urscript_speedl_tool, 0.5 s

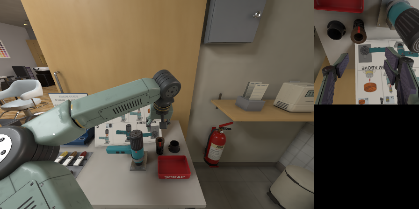R 2 303 411, -10 91 39, -99 -7 -10, 68. Camera 1316, 0 42 91, 100 0 0

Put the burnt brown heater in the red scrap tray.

speedl(in_tool([0.045, -0.043, 0.120, -0.02, -0.31, -0.28]), a=5)
rq_move(110)
